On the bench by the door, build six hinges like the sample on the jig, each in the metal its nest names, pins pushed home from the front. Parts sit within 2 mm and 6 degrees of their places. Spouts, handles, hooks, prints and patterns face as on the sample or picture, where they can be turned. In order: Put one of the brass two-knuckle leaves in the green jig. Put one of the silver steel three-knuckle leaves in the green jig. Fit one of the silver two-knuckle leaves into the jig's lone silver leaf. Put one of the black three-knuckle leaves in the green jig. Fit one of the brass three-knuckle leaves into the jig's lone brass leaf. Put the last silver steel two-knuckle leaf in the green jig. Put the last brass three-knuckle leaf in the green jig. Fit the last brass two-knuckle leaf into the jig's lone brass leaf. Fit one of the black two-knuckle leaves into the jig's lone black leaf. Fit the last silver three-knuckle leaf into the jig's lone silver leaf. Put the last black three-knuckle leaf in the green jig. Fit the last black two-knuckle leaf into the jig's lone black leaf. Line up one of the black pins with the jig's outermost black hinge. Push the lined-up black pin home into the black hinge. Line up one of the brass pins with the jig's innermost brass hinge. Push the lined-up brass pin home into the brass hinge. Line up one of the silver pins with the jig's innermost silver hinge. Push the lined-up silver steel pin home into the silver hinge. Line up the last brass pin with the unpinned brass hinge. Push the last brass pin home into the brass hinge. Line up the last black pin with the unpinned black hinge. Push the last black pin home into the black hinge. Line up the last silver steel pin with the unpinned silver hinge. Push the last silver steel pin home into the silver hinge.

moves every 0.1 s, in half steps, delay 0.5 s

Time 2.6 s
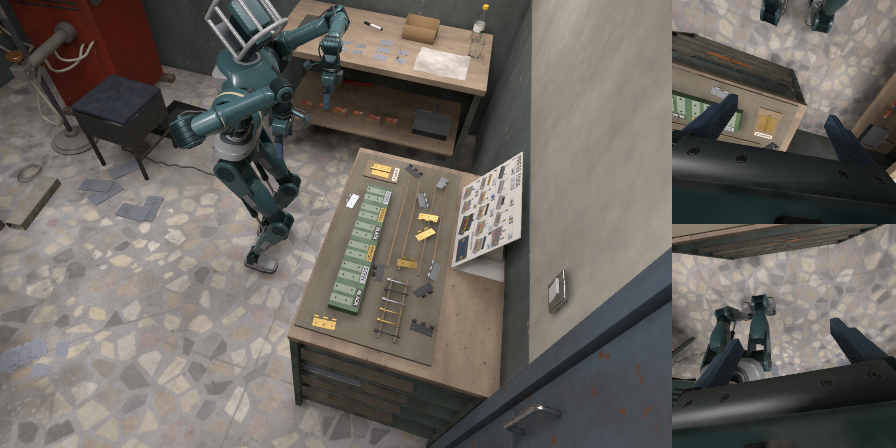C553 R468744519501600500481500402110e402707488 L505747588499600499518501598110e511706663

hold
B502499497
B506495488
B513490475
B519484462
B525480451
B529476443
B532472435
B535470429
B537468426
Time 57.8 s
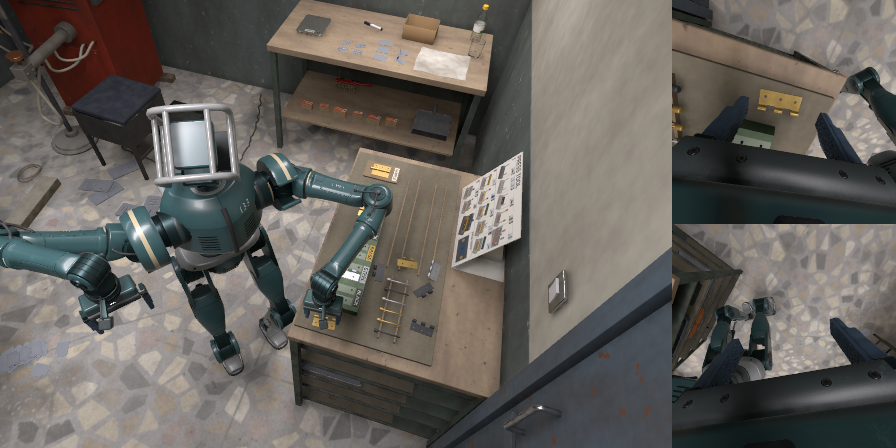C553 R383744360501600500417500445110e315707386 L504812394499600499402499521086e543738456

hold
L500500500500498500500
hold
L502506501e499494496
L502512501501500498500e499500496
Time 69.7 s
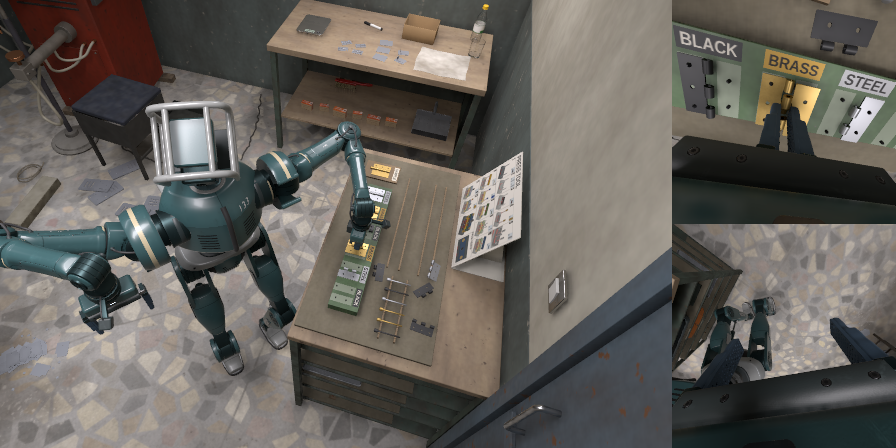C553 R383744360501600500417500445110e314706385 L534814465500600499472499404010e521748539

L500504500
L500504500
L500504500
hold
hold
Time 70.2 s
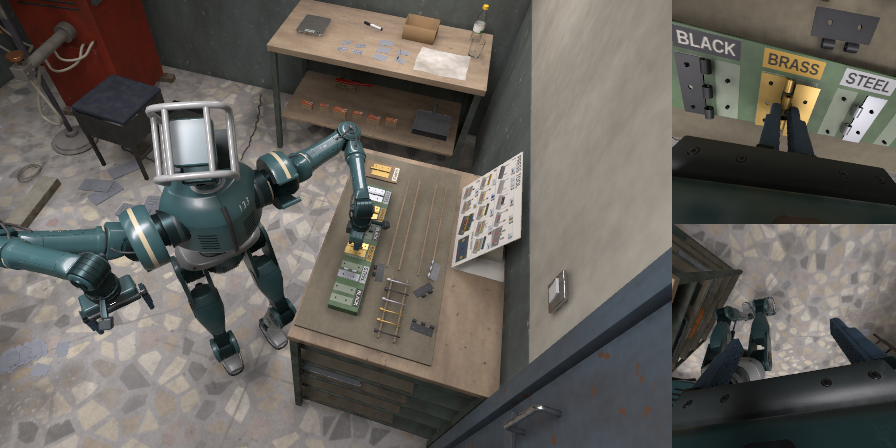C553 R383744360501600500417500445110e314706385 L534815465500600499471499404010e521748539

L500502500
L502500501
hold
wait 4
L500500500
L500502500
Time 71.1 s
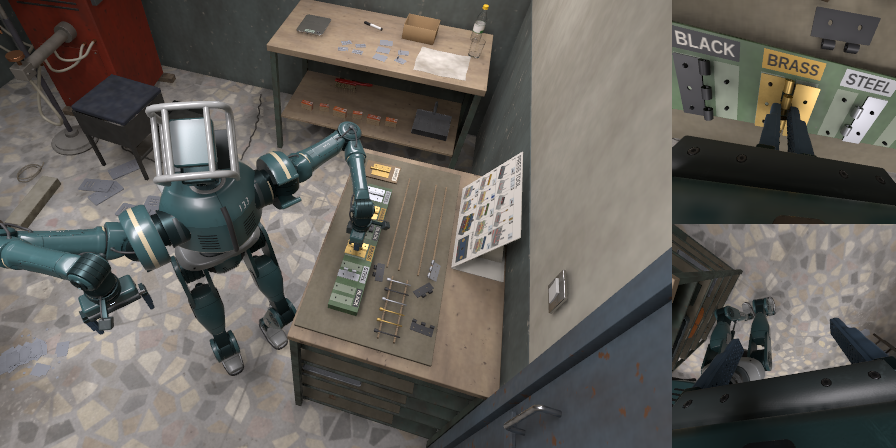C553 R383744360501600500417500445110e314706385 L534815465500600499471499404010e522748538

hold
L500502500
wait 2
L500502500
L500506500
L500508500
L498508499
L498506499
L500508500500500500511
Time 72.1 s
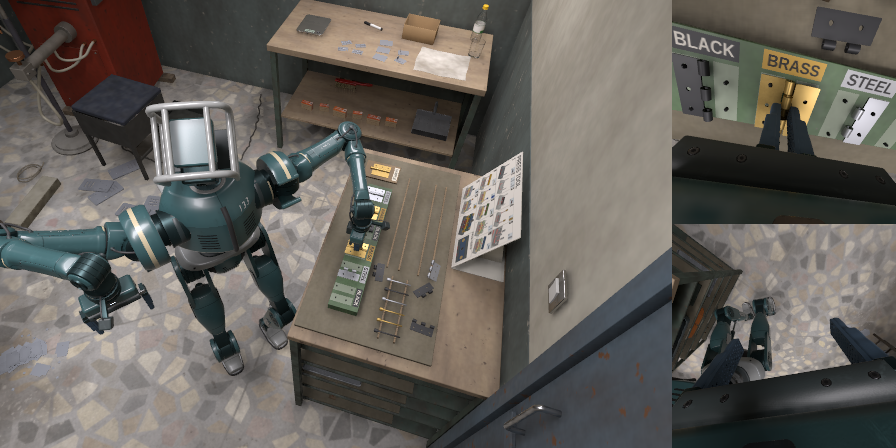C553 R383744360501600500417500445110e314706385 L534816465500600499471499404010e522748538

hold
hold
hold
hold
hold
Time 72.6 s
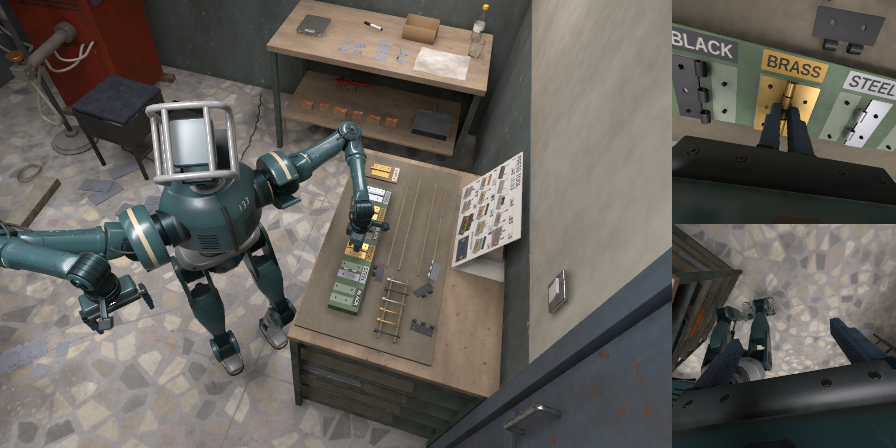C553 R383744360501600500417500445110e314706385 L534817465500600499471499404010e522748538

L503490497
L509482490
L527476476500496500500
L544474460500494500540
L560488445501492498540
L569508435501492498540
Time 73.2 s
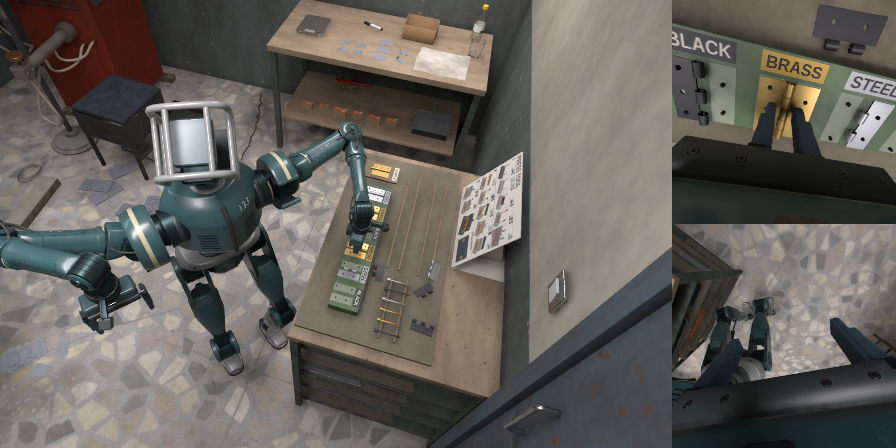C553 R383744360501600500417500445110e314706385 L534818465500600499471499404021e522748538

L563528440500492500540
L551536454500494500540
L534528472498496499537
L516514486
L505504495
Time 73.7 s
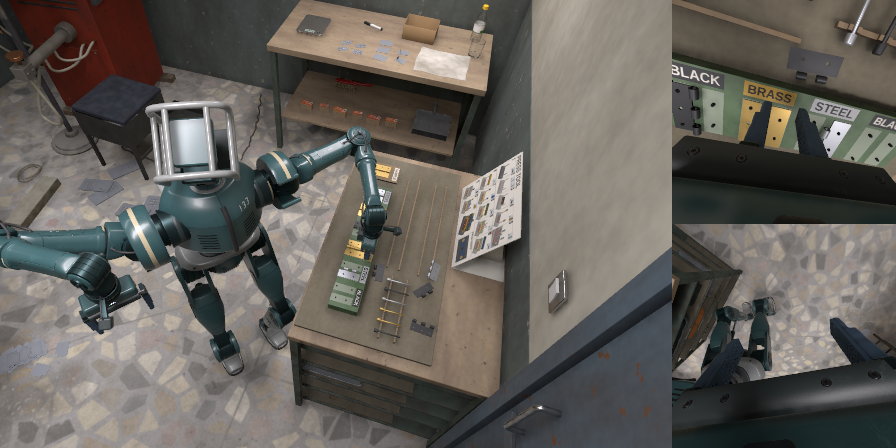C553 R383744360501600500417500445110e314706385 L547814453500600500476500403041e533746526

L502500499501500498500
hold
hold
L498506501
L498512501499500502500
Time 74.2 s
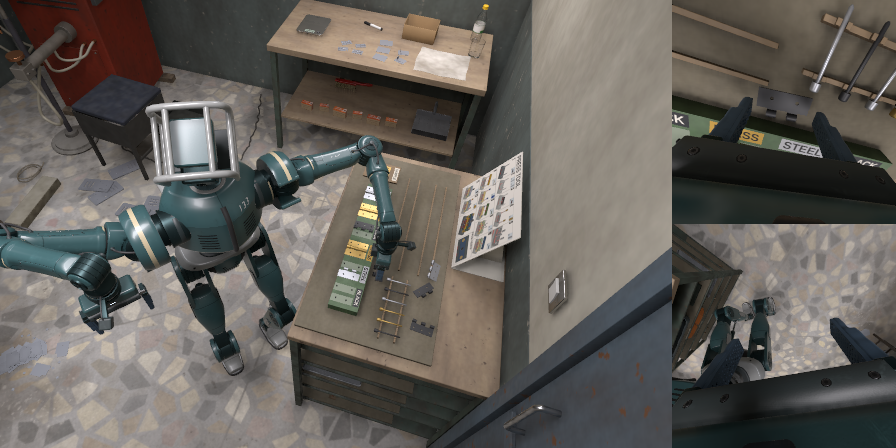C553 R383744360501600500417500445110e314706385 L555820446500600499480499402086e539745517

L500524500
L500530500
L500526500
L500516500
L500508500
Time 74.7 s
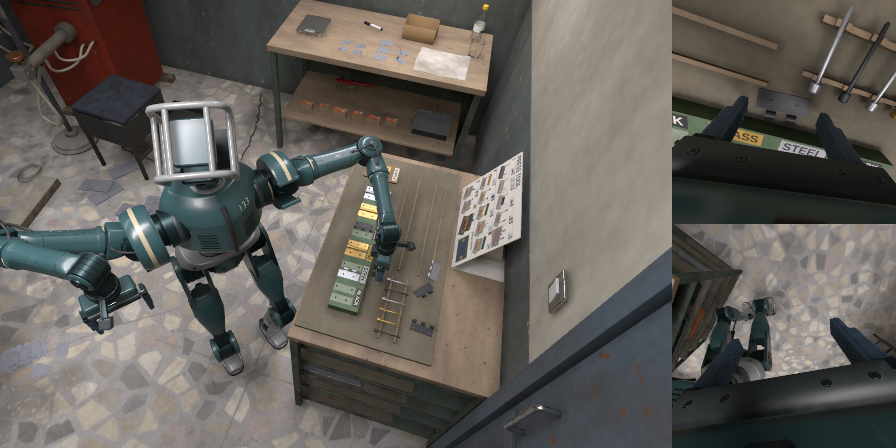C553 R383744360501600500417500445110e314706385 L555821446500600499480499402087e539745516

hold
hold
L500502500500500500473
hold
hold
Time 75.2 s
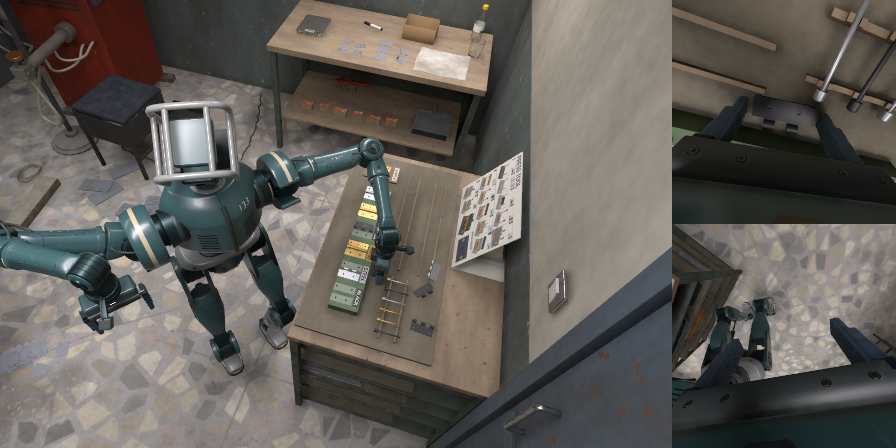C553 R383744360501600500417500445110e314706385 L555827446500600499480499402087e540745515

hold
hold
hold
hold
hold
L500492500
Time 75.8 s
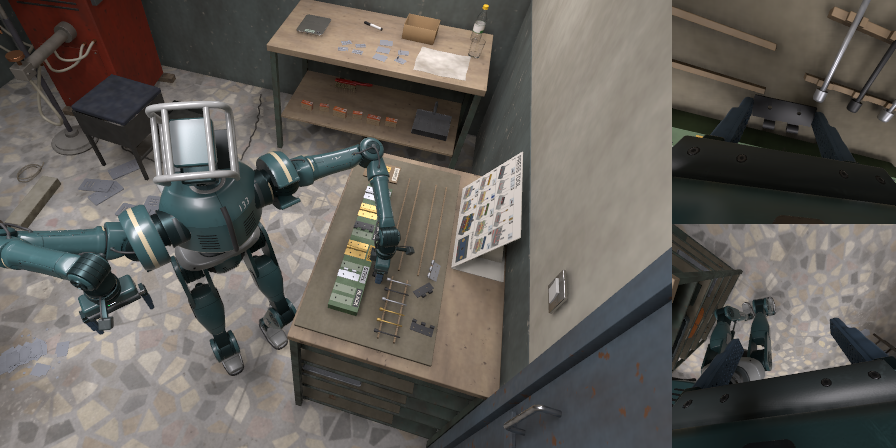C553 R383744360501600500417500445110e314706385 L555827445500600499480499402075e540745515

L499480502500502500500
L496458507500508500500
L492442514500518500500
L489446528500536500500
L483462541500554500500
L478480552500566500500e462512552
L477492558500574500500e454518556
L476500562502576501500e452520556
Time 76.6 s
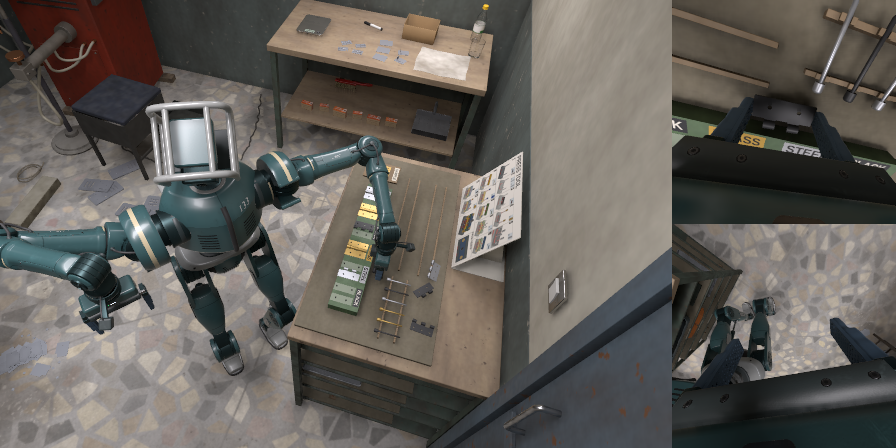C553 R383744360501600500417500445110e314706385 L554818447500600499473499404075e538745519

L476502562502578501500
L476502562502580501500
L474500559499578502500
L474504559499576502500e441506544
L477508558500572500500e440508540
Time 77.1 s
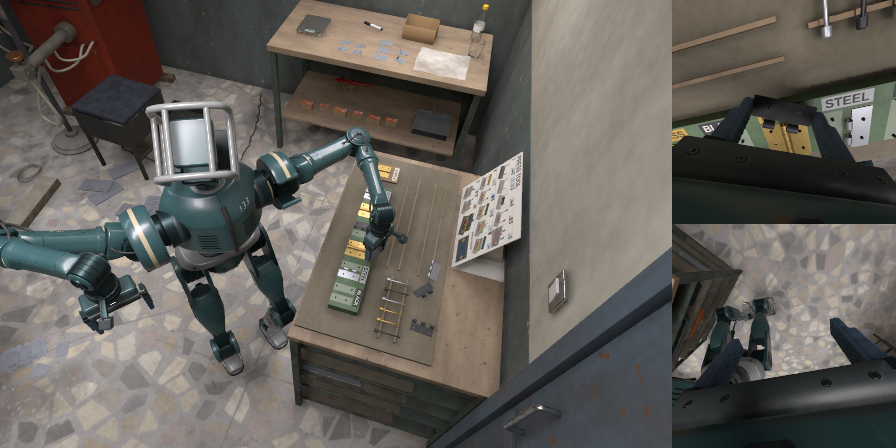C553 R383744360501600500417500445110e314706385 L548813461500600499422500437075e527748533

L482508547500562500500
L485508535502548501500
L491504520502528501500
L497502510500514500500
L499500504
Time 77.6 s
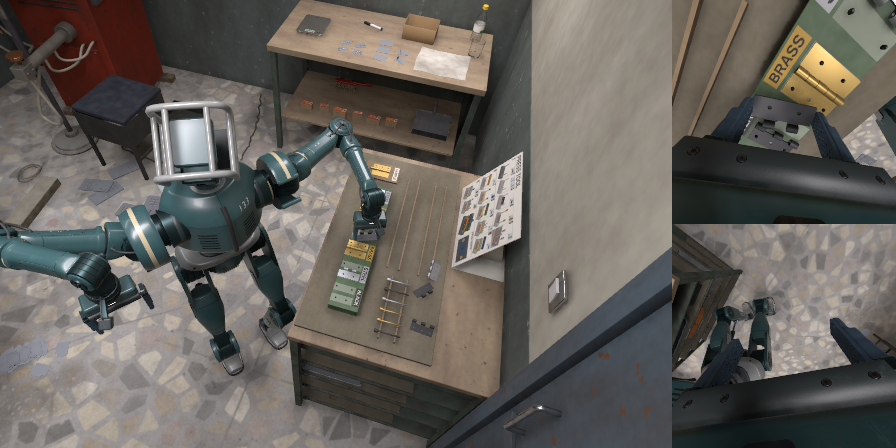C553 R383744360501600500417500445110e314706385 L542814478500600499400500504075e511750546

hold
hold
L500500500
hold
L500502500
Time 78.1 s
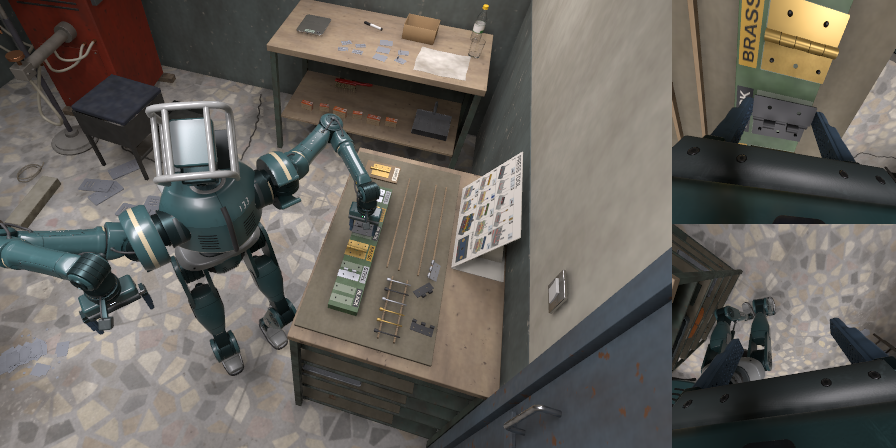C553 R383744360501600500417500445110e314706385 L539815483500600499404500528075e505749550

L500504500
L500504500
L502504501
L502504501
L500506500
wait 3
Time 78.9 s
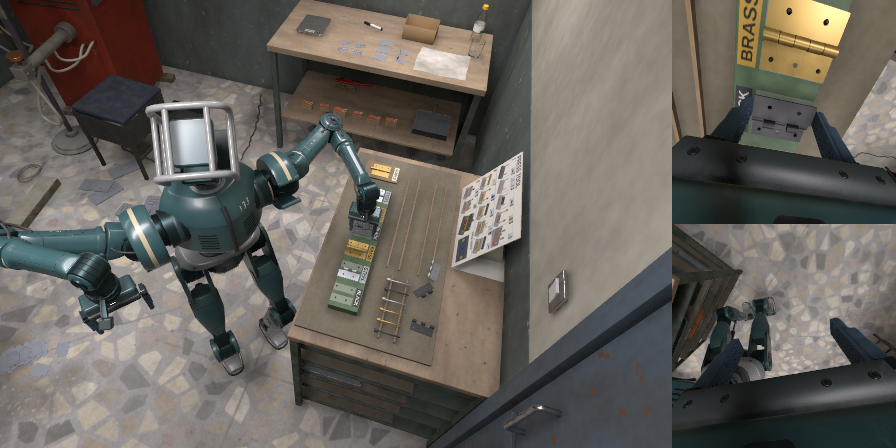C553 R383744360501600500417500445110e314706385 L539816483500600499404500528075e506749550

L500502500500502500500
L500504500
L500506500
L500508500
L500508500
L500506500500500500511
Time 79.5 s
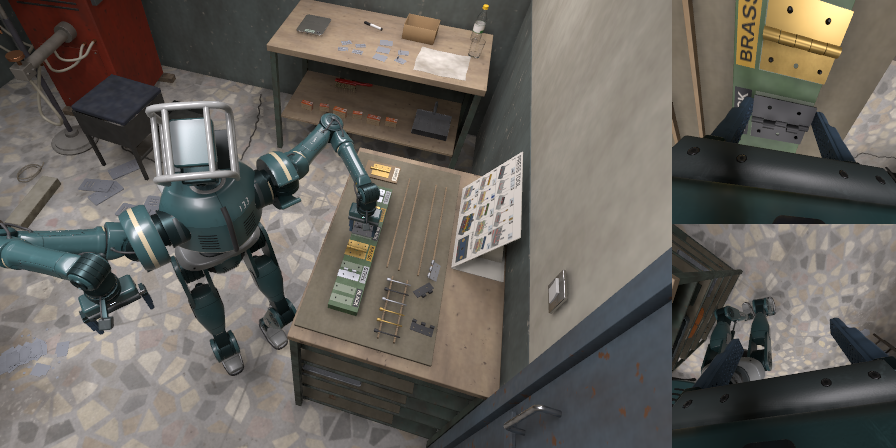C553 R383744360501600500417500445110e314706385 L539817483500600499404500528075e506749549

hold
hold
hold
hold
hold
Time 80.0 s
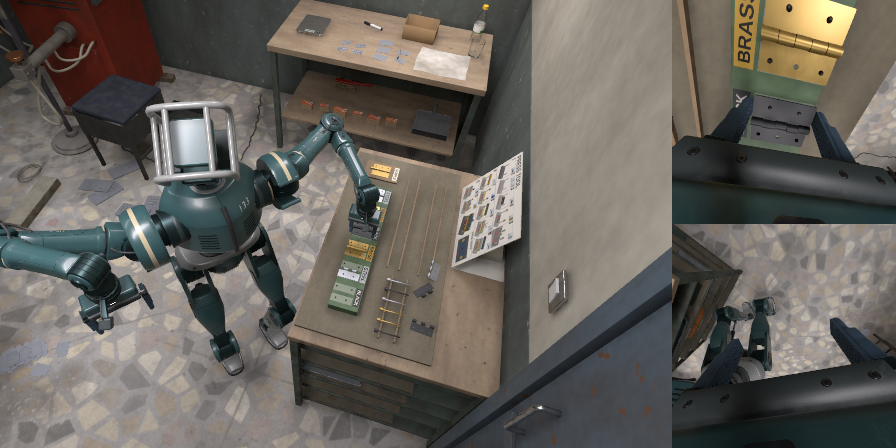C553 R383744360501600500417500445110e314706385 L539819483500600499404500529075e506748549

L500494500e495508503
L500486500
L500466500
L500448500
L500440500
L500444500e498506499
L500462500
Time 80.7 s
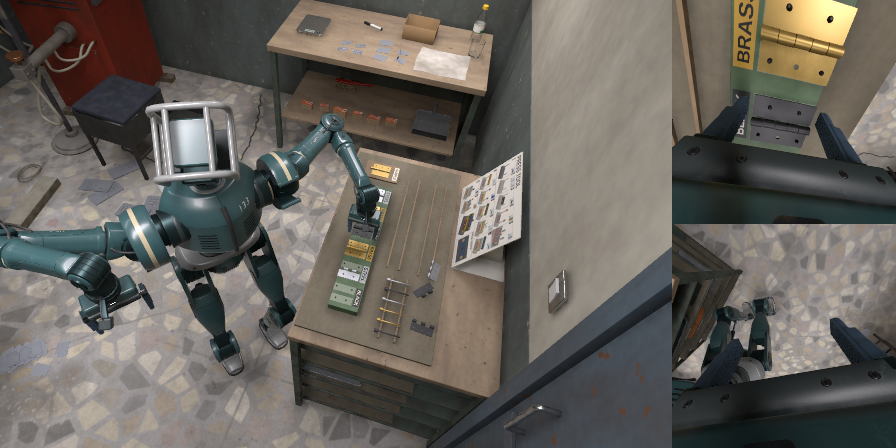C553 R383744360501600500417500445110e314706385 L539818483500600499404500529086e506749549

L500480500
L500492500
hold
L500500500
hold
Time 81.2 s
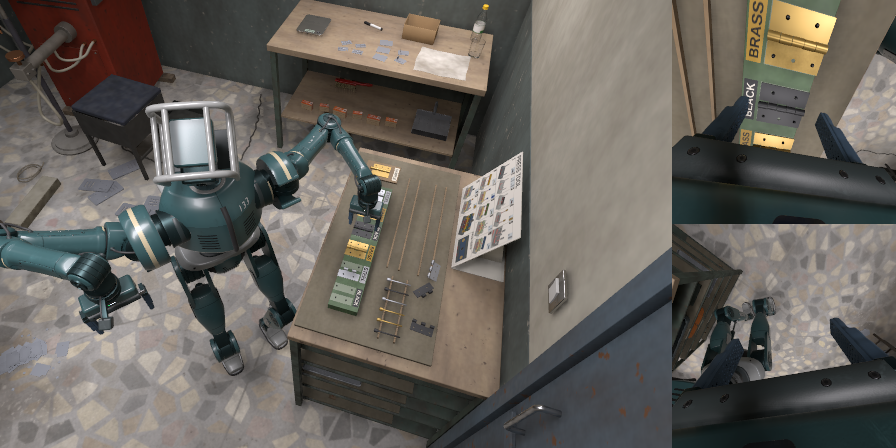C553 R383744360501600500417500445110e314706385 L540804483500600499404500529086e504750550

B499501499
B496504490
B490509475
B483516458
B478522445
B475525437
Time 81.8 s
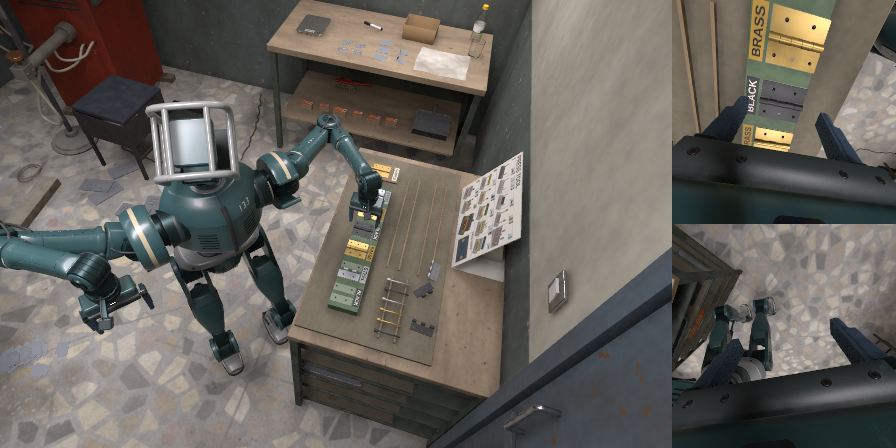C553 R383744360501600500417500445110e314706386 L539803483500600500404500529086e505750550

B475525436
B478522442
B482517453
B488511469
B494505486
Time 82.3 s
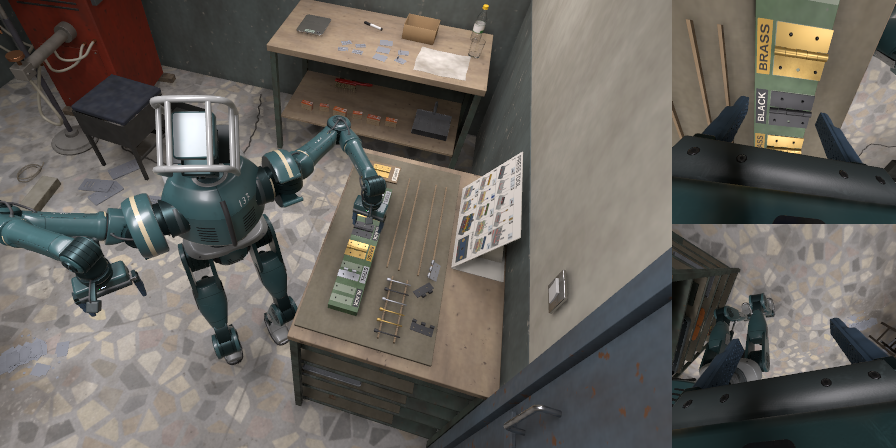C553 R372744376501600500410501457110e306706416 L544803477500600500409500542086e521750547

hold
hold
hold
hold
hold
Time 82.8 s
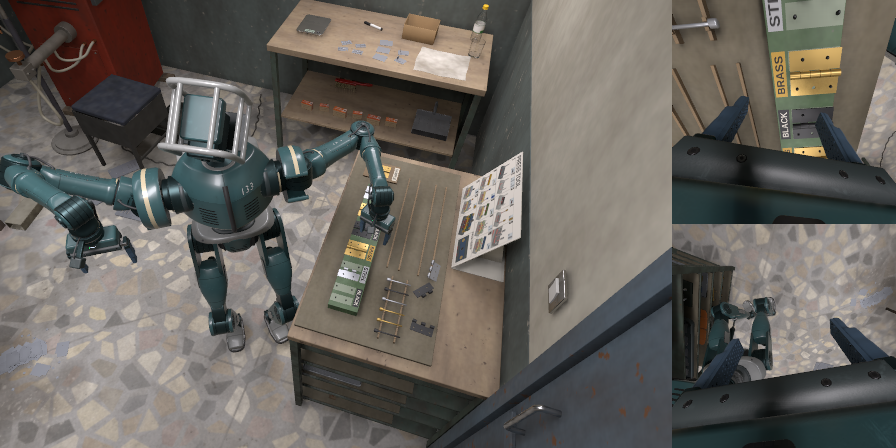C553 R361744399501600499404500473110e303707445 L548803468500600500418500557086e536750542

L505500497500500500460
L514500493501498502460
L537500487502496507460
L561500479502494509460
L582500472503490511460
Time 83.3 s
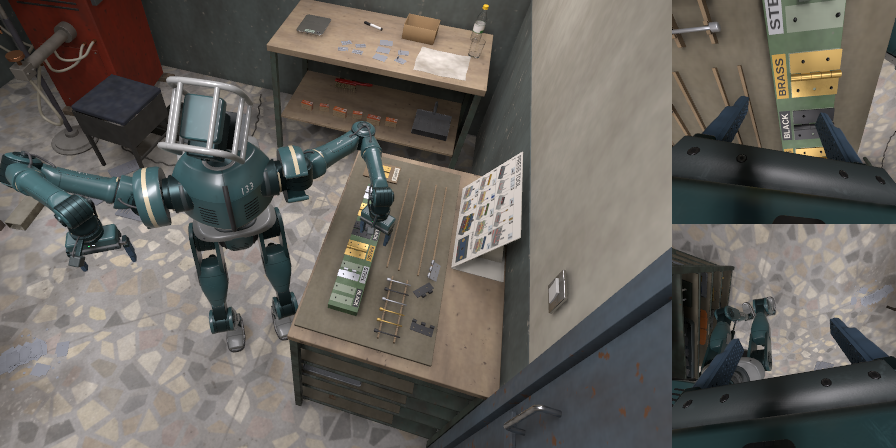C553 R361744398501600499404500473110e304706444 L548803467500600500418500557086e535750542

L596500465505488514468e551492433
L603500463507488514500e551494422
L603500463507488514500e549490416
L603500463507488514500
L600502464507488514500
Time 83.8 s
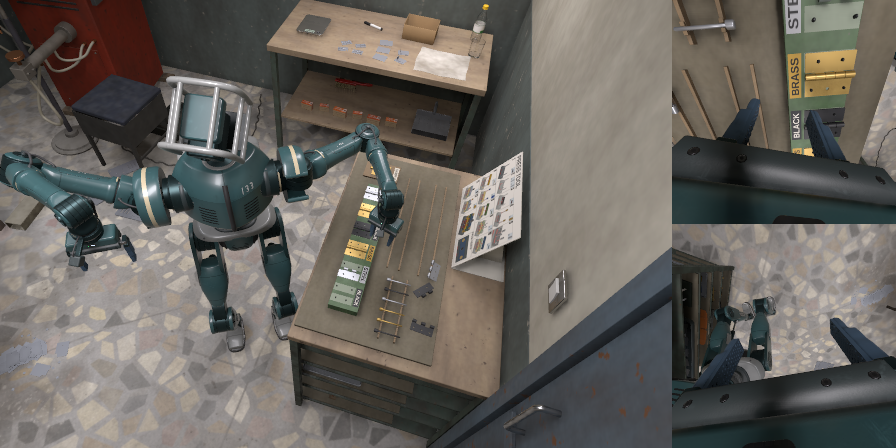C553 R361744398501600499404500473110e304706444 L558803464495600501416495554051e542748534

L592514466505490512500
L580528471506492510500
L561546479505492505500
L543562484503494503500
L524556494
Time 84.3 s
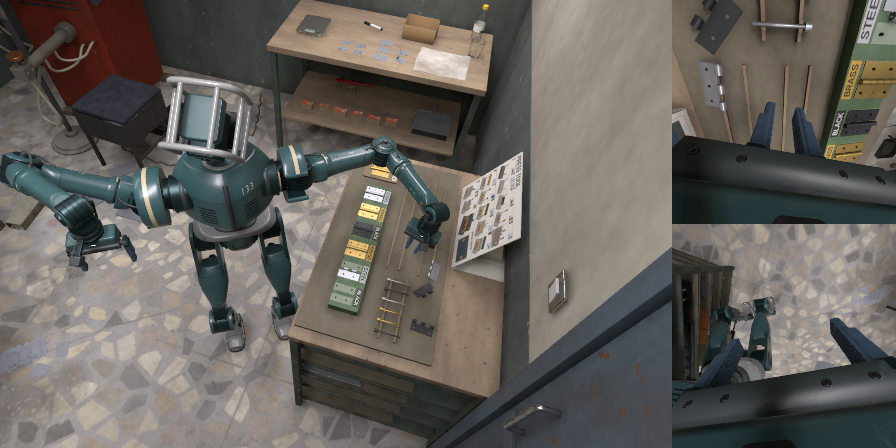C553 R361744398501600499404500473110e304706444 L586803454480598506412479543023e555745510

L509534498500500500500
L502514501
hold
L500502500
hold
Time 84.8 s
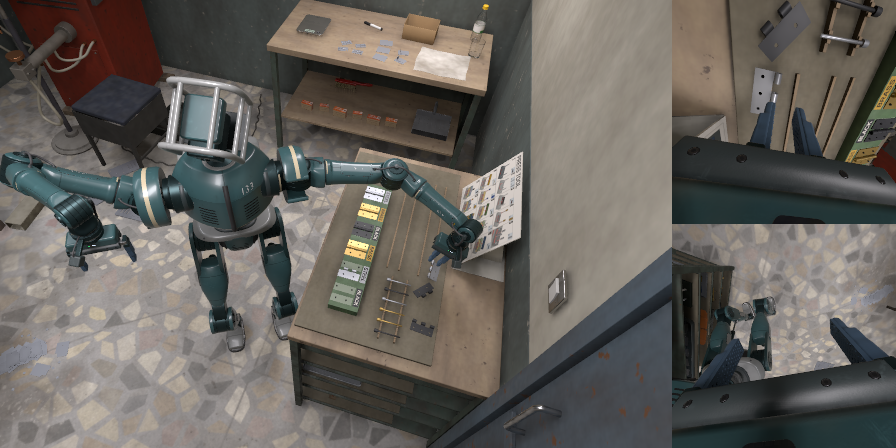C553 R361744398501600499404500473110e304706444 L603814448471596508412471536023e559746486

hold
L499504502
L497508503499500498500
L495518505
L493526504
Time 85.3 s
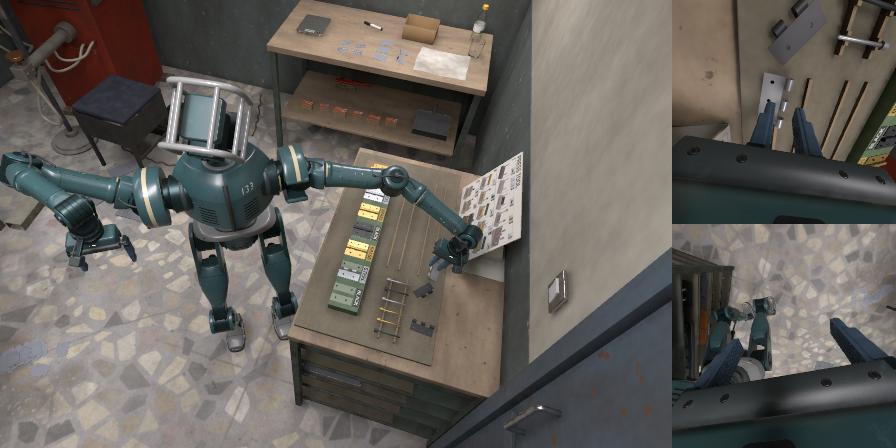C553 R361744398501600499404500473110e304706444 L603817447472596508412471536023e558747485

L493526502
L496518501
L496510499
L498504499
hold
L500500500500500500477
